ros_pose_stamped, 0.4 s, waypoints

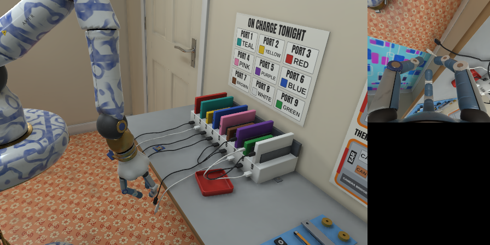R 401 -193 800, 31 -2 -95, 95 -7 31, 26, tips 0 -21 146, 18 10 147, -18 10 146. Base. Camera 198 -784 1367, 42 77 -47, 89 -46 4
pose: {position: {x: 0.4006, y: -0.1929, z: 0.7997}, orientation: {x: 0.723, y: 0.673, z: 0.107, w: 0.115}}
gripper: {position: 0.0259}
thumb: {thumb_x: 0.0000, thumb_y: -0.0207, thumb_z: 0.1462}
index: {index_x: 0.0182, index_y: 0.0104, index_z: 0.1466}
middle: {middle_x: -0.0183, middle_y: 0.0104, middle_z: 0.1464}
base: {forward: 0.0000, left: 0.0000, turn_left: 0.000}

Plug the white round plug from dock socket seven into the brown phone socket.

pose: {position: {x: 0.4190, y: -0.1892, z: 0.7474}, orientation: {x: 0.719, y: 0.672, z: 0.061, w: 0.166}}
gripper: {position: 0.0258}
